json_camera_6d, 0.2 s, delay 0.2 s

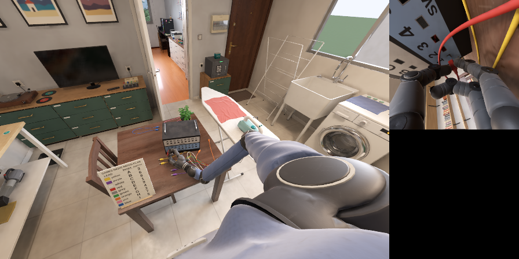R -212 198 1122, -75 -40 53, -31 91 26, 0, tips 0 -17 166, 15 8 175, -15 -25 119. Base. Camera 1731, 0 -72 -69
{"arm": {"position": [-0.212, 0.198, 1.122], "rotation": [0.584, -0.027, 0.812, -0.313, 0.915, 0.256], "gripper": 0.000, "thumb": [0.000, -0.017, 0.166], "index": [0.015, 0.008, 0.175], "middle": [-0.015, -0.025, 0.119]}, "base": [0.000, 0.000, 0.000]}

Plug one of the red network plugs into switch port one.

{"arm": {"position": [-0.212, 0.199, 1.121], "rotation": [0.586, -0.029, 0.810, -0.309, 0.916, 0.256], "gripper": 0.000, "thumb": [0.000, -0.012, 0.164], "index": [0.015, -0.003, 0.170], "middle": [-0.015, -0.025, 0.119]}, "base": [0.000, 0.000, 0.000]}
